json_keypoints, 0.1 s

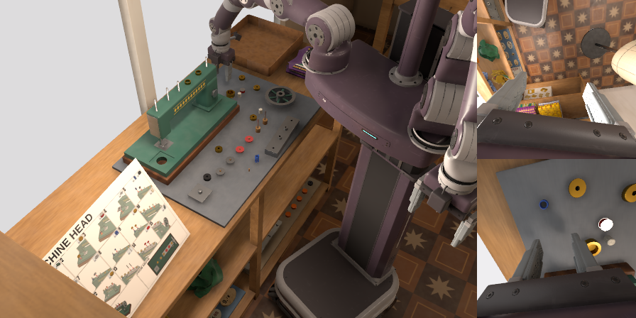R 72 -690 62, 0 -1 -100, -34 94 -1, 48. L 293 358 432, 0 0 -100, 0 100 0, 94. Base. Camera 946 574 1230, -41 -54 -73, -79 61 -1
{"right": {"points": [72.4, -689.5, 181.8, 83.3, -722.5, 62.0, 60.4, -658.5, 61.6]}, "left": {"points": [292.9, 358.2, 552.1, 292.8, 415.2, 432.1, 292.8, 301.2, 432.1]}, "base": [0.0, 0.0, 0.000]}

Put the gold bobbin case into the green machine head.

{"right": {"points": [72.6, -688.2, 181.8, 83.3, -721.2, 62.0, 60.6, -657.0, 61.6]}, "left": {"points": [292.9, 358.3, 552.1, 292.8, 415.3, 432.1, 292.8, 301.3, 432.1]}}
